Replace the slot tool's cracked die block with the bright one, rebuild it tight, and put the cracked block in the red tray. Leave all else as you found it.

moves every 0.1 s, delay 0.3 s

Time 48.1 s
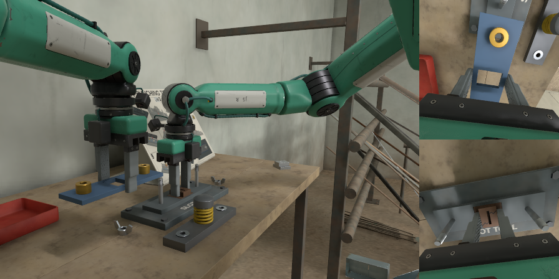C509 R487558429500600500551500586030e576499457 L462542389500600500586500449058e448474298

R514478500
R529482501
R543493501
R551500502e541510516
R554506502
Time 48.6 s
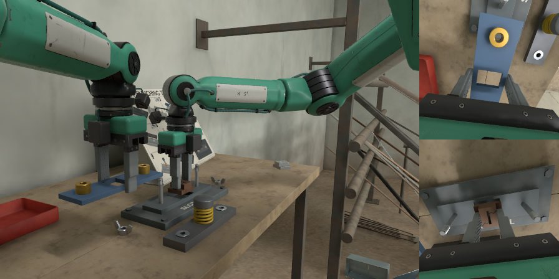C509 R489552429500600500551500586030e578498459 L462542389500600500586500449058e448474298

R553507501
R543512500
R530518500
R516518501
R507515500
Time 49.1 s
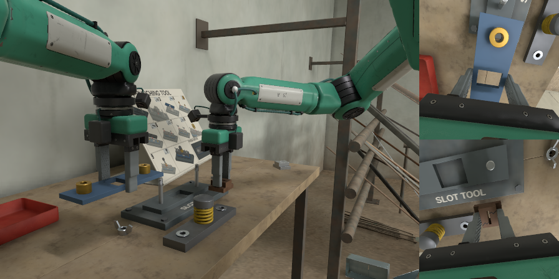C509 R513553430500600500551500586030e599502468 L463542389500600500586500449058e448474298

R501509500
R501503499
hold
hold
R501499500500500500527
